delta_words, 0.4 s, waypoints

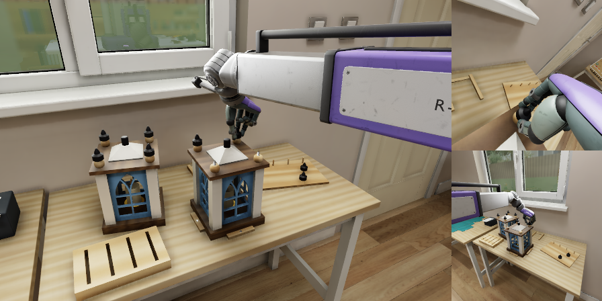R 35 324 765, -7 100 5, 59 0 81, 16, tips 11 31 122, 24 61 123, 7 63 122, -8 29 64, -17 31 56. Base. Camera 550, 0 44 90, 100 -1 0

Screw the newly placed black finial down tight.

R left 1 up 1 tipaway 0 open 1t500499500i500501500m500501500l500500501 B500500500
